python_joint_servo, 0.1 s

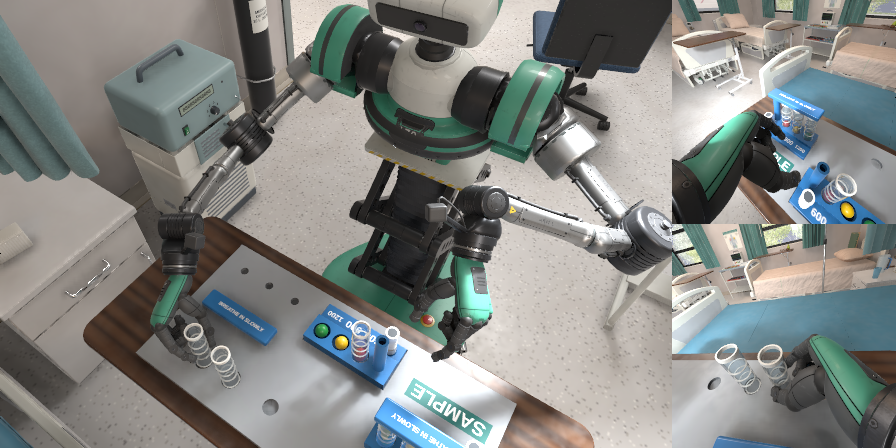R joints 60 27 -37 73 56 -49 49, 716 -104 923, 15 71 -69, 98 -20 1, 15, tips 15 24 124, 15 64 125, 6 44 73, -10 40 65, -22 39 59. L joints 62 63 -39 130 40 -94 113, 533 239 1035, 48 -34 -81, -59 -81 0, 36, tips 15 -11 124, 15 -82 126, 7 -43 74, -10 -40 66, -22 -39 60. Torso joints 214. Base. Camera 905 310 1742, -53 -34 -78, -54 84 0
right.servo_j([1.046, 0.474, -0.643, 1.281, 0.978, -0.859, 0.848])
right.gripper.move(0.015)
right.move_thumb(0.015, 0.024, 0.124)
right.move_index(0.015, 0.064, 0.125)
right.move_middle(0.006, 0.044, 0.073)
right.move_ring(-0.010, 0.040, 0.065)
right.move_little(-0.022, 0.039, 0.059)
left.servo_j([1.081, 1.098, -0.681, 2.268, 0.700, -1.646, 1.980])
left.gripper.move(0.036)
left.move_thumb(0.015, -0.011, 0.124)
left.move_index(0.015, -0.082, 0.126)
left.move_middle(0.007, -0.043, 0.074)
left.move_ring(-0.010, -0.040, 0.066)
left.move_little(-0.022, -0.039, 0.060)
torso.move(0.214)
base.move(0.000, 0.000, 0.000)

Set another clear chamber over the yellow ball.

right.gripper.move(0.000)
right.move_thumb(0.017, 0.046, 0.118)
right.move_index(0.018, 0.044, 0.118)
right.move_middle(0.006, 0.044, 0.070)
right.move_ring(-0.010, 0.040, 0.062)
right.move_little(-0.020, 0.040, 0.056)
left.move_thumb(0.015, -0.012, 0.124)
left.move_ring(-0.010, -0.040, 0.065)
left.move_little(-0.021, -0.039, 0.060)
